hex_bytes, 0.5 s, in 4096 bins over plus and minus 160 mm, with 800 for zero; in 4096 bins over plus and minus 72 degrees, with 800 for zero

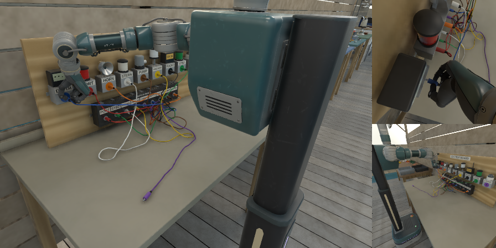R -419 352 815, -56 82 -12, 61 51 60, 0, tips 18 35 106, 19 56 108, 6 45 62, -10 44 55, -22 42 50. Base. Camera 557, 2 46 89, 100 -5 0

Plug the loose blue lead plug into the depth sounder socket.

8377F97EE7F384A814FFF812882771828790767800800800800800800800800800800800800
